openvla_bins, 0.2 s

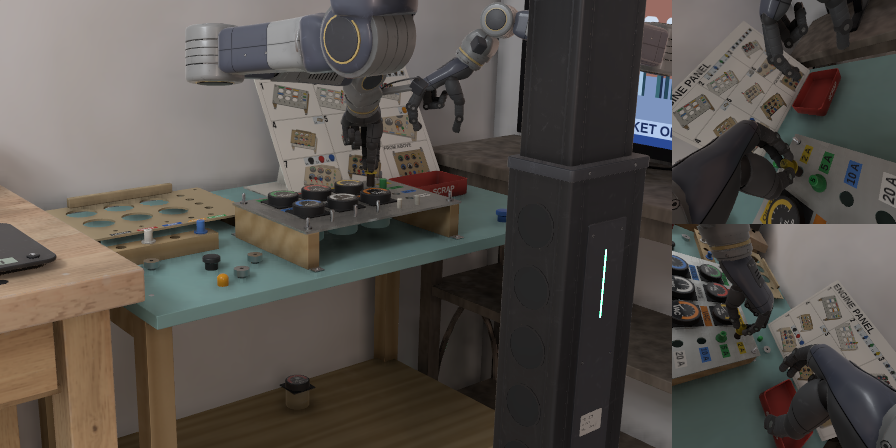R 202 -198 1893, -1 96 28, -97 -8 24, 62, tips 15 8 124, 24 85 125, 6 85 125, -10 40 66, -21 39 60. L 67 -115 1828, 2 94 33, -2 33 -94, 6, tips 16 -39 123, 23 -61 125, 6 -59 124, -10 -43 56, -22 -42 51. Base. Camera 500, 1 -96 -27

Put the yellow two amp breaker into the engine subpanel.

128 128 128 128 128 128 166 128 128 128 128 128 128 128 128 128 128 128 128 128 128 128 129 131 129 128 128 128 0 128 128 128 128 128 128 128 128 128 128 128 128 128 128 128 128 128 128
